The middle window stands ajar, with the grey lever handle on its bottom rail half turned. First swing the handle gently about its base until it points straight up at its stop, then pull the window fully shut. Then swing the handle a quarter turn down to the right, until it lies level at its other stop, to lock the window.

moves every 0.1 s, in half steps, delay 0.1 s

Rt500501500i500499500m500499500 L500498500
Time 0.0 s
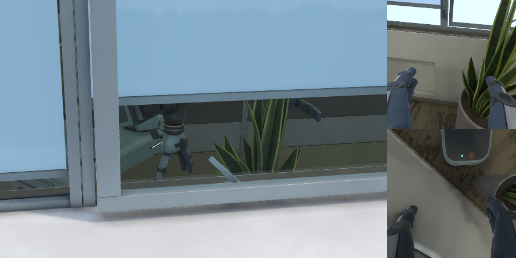C524 R489732674500600500556500583126t500425646i512574647m488574647e470680687 L601730791526524406404497473126t500575645i512426647m488426647e562715840

R507492505499502497500t500512500i500488500m500488500
R517480512496508494500
R530464522494514489500t500510499i500490499m500490499
R541450531490522483500t500507499i500490499m500490499
R551440533486528476500t500506500i500489500m500489500
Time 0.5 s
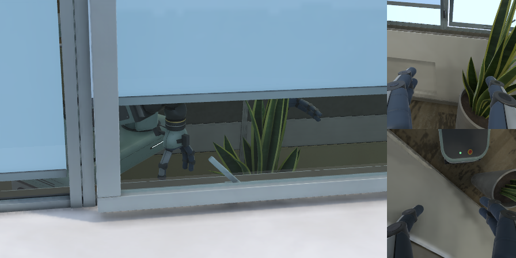C524 R492729676504600498560500580105t500438646i512560647m488560647e471679689 L601730792526523406404497473126t500575645i512426647m488426647e562715840

R554434531484532473500t500506500i500488500m500488500
R554434522482534470500t500506500i500488500m500488500
R552436510483536469500t500507500i500488500m500488500
R549440498481536468500t500508500i500495500m500495500
R548444486481536468500t500509500i500495500m500495500
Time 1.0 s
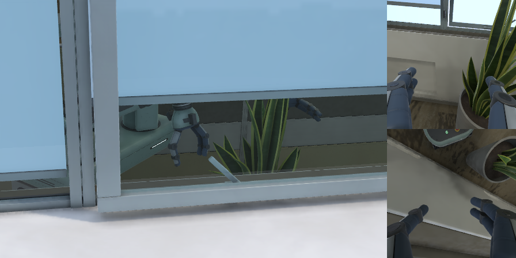C524 R503716681520597484576495565077t500448646i512542647m488542647e472671699 L601730792526523406404497473126t500575645i512426647m488426647e562715840

R543448473481536468500t500509500i500496500m500496500
R540454465481536468500t500504500i500499500m500499500
R535456454481536468500t500505500i500493500m500493500
R532460448481536468500t500504500i500499500m500499500
R529462440481536468500t500509499i500493499m500493499
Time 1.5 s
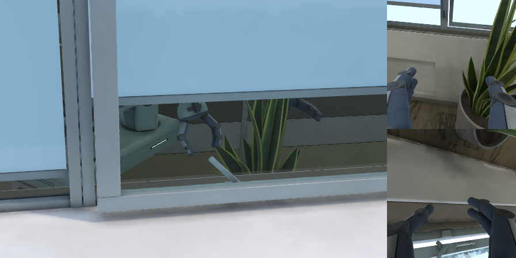C524 R512706674534587465588484546062t500458646i512537647m488537647e472667703 L601730792526523406404497473126t500575645i512426647m488426647e562715840

R524466436481536468500t500502500i500502500m500502500
R522468431481538468500i500502500m500502500
R519468427481538468500
R516468424481536468500
R512470422481536470500
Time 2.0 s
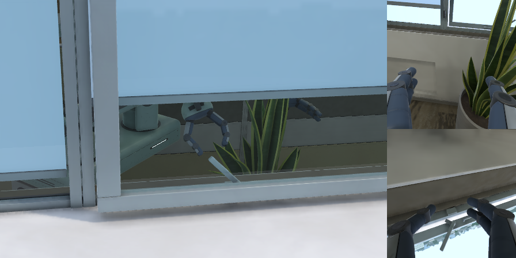C524 R517699661540574445592469525059t500461646i512537646m488537646e473667702 L601730792526523406404497473126t500575645i512426647m488426647e562715840

R510472423481536470500
R508470423481536470500
R506470426480536467500
R506468428481536468500
R503468434481538468500
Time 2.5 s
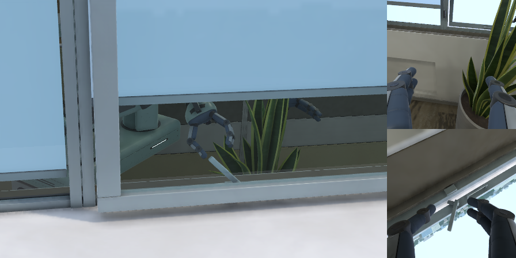C524 R519693645538557427587452507059t500461646i512537646m488537646e476670699 L601730792526523406404497473126t500575645i512426647m488426647e562715840

R502466437481538470500
R500466445481536470500
R499466453482532472500
R498470464486526476500
R498474475488522482500
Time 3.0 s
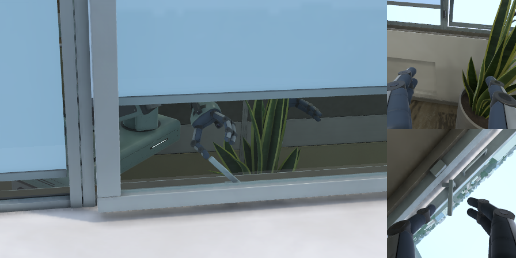C524 R519686633528540413575435494059t500461646i512537646m488537646e481673696 L601730792526523406404497473126t500575645i512426647m488426647e562715840

R498480484492514488500
R499488493494508493500
hold
hold
hold
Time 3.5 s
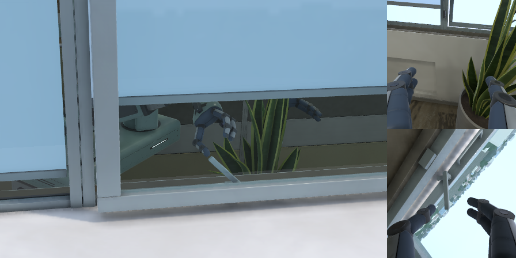C524 R519683631523534409570429492059t500461646i512537646m488537646e484673695 L601730792526523406404497473126t500575645i512426647m488426647e562715840

R500502496t500501500i500499500m500499500
R499510482500502500500t500512500i500488500m500488500
R498522464501504503500
R501532444501506503500t500512500i500488500m500488500
R503538429501508503500t500508500i500492500m500492500
R507536424499506502500t500508498i500494499m500494499
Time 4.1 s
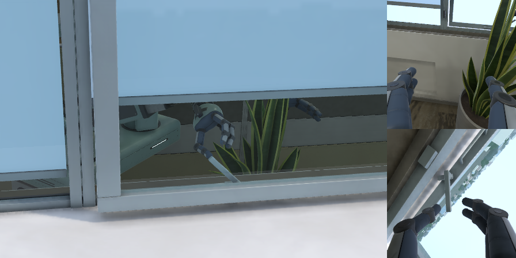C524 R519686627522534409570430490037t500473646i512526647m488526647e485675692 L601730792526523406404497473126t500575645i512426647m488426647e562715840

R510532428t500505500i500496500m500496500
R509524440t500506498i500496499m500496499
R508516453t500515494i500488496m500488496
R506510468t500503499i500497499m500497499
R504504480t500508498i500493499m500493499
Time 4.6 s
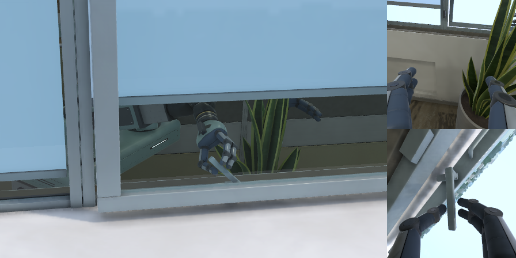C524 R520692613519534408571430489015t500485643i512517645m488517645e488679681 L601730792526523406404497473126t500575645i512426647m488426647e562715840

R508498492498498505500t500500501i500500501m500500501
R510494498495496511500t500493503i500504502m500504502
R518488504491492520500t500490504
R526482505490488526500
R534480508487484534500t500498501
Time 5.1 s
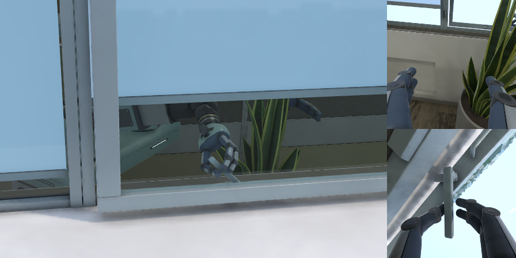C524 R522692611519533408574434491017t500483645i512517646m488517646e490680680 L601730792526523406404497473126t500575645i512426647m488426647e562715840

R537478510486482537500
R541476512482482540500t500505498
R545476511482482540500t500510497
R543480510481482542500t500513496 L500500500
R540486509481482542500t500516496
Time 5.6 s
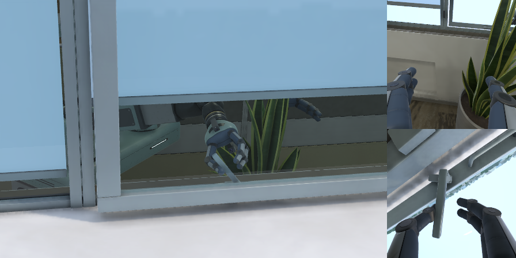C524 R528689613521529407589454505031t500470647i512518646m488518646e495679681 L601730791526524406404497473126t500575645i512426647m488426647e562715840

R538492508481482542500t500517496
R536494507481484542500t500519495
R534498506483484538500t500519495
R533500506485486535500t500519495
R528500506487488529500t500517495
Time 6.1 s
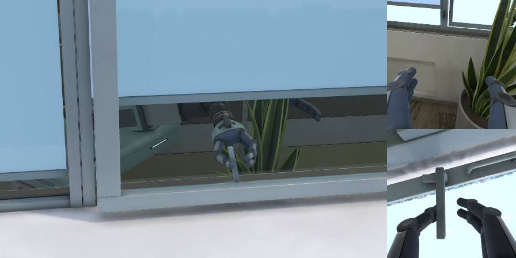C524 R534687614523524406596483520025t500476646i512518646m488518646e498680682 L601730791526524406404497473126t500575645i512426647m488426647e562715840

R525500507489492524500t500516495
R521500507493494516500
R518500508495496511500
hold
R510500507
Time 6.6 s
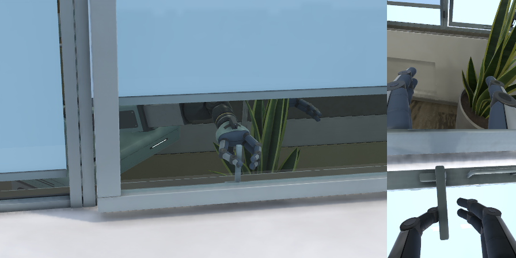C524 R536688614525521406597499525019t500482645i512518646m488518646e500682682 L601730791526524406404497473126t500575645i512426647m488426647e562715840

R499500502
R486500496t500512496
R480500496
R479498497t500508497
R485498500t500504498
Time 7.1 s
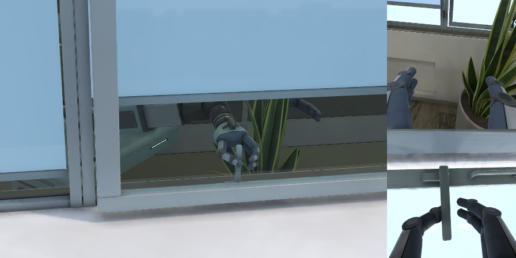C524 R535688613526521406596501527013t500488644i512518646m488518646e498682682 L601730791526524406404497473126t500575645i512426647m488426647e562715840

Rt500501499 L500498500
Rt500498500
Rt500496501
Rt500493502
Rt500492503
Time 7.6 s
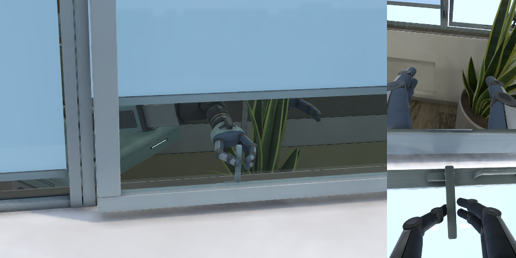C524 R533688613526521406596501526012t500489643i512518646m488518646e496682682 L601730792525523406404497473126t500575645i512426647m488426647e562715840

hold
hold
R499498497
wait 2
Rt500505500i500496500m500496500
hold
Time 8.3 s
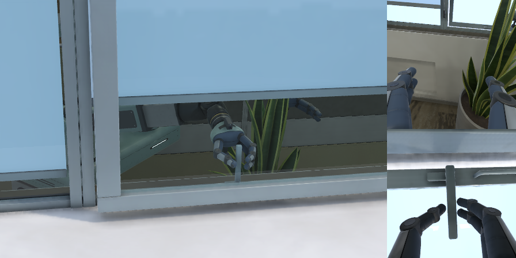C524 R533688613525521406597501526020t500481645i512518646m488518646e496682682 L601730792526523406404497473126t500575645i512426647m488426647e562715840

Rt500505500i500495500m500495500
Rt500505500i500495500m500495500 L499498497
Rt500505500i500495500m500495500
Rt500505500i500495500m500495500
Rt500505500i500495500m500495500
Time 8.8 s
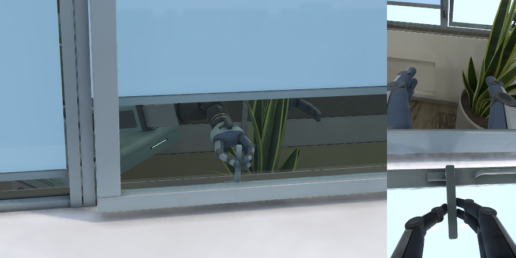C524 R533688613525521406597501526006t500489646i512512647m488511647e496682682 L601730791526523406404497473126t500575645i512426647m488426647e562715840

Rt500505500i500495500m500495500 L500498500
Rt500501500i500498500m500498500
Rt500507497i500495498m500495498
Rt500516491i500488494m500488494
R498500504t500524485i500481490m500481490
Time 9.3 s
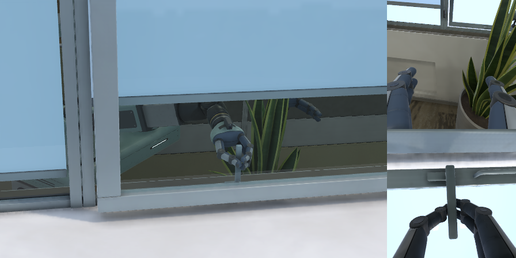C524 R533688613525521406597501526000t500494645i512506646m488506646e496682682 L601730791526523406404497473126t500575645i512426647m488426647e562715840

R498498514t500524484i500481490m500481490
R497498527m500483491
R496498544
R494498563
R491498579 L499498502
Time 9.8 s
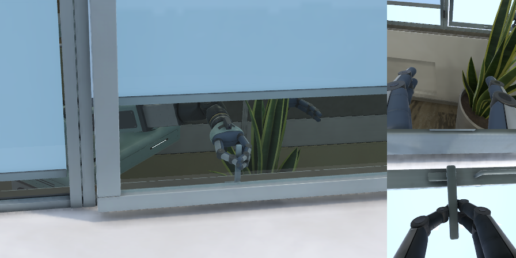C524 R532688614525521406597501526000t500498644i512503645m488501644e496682683 L601730791525524406404497473126t500575645i512426647m488426647e562715840

R491496590t500523485
R491496590
R493496584500498500500
R495496576
R496496564
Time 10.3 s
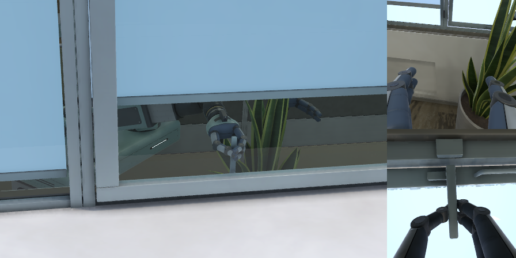C524 R530688627525521406597500526000t500497644i512502645m488500644e493682694 L601730791526524406404497473126t500575645i512426647m488426647e562715840

R499496556
R501496547
R502496540t500524484
R504496535
R504496530
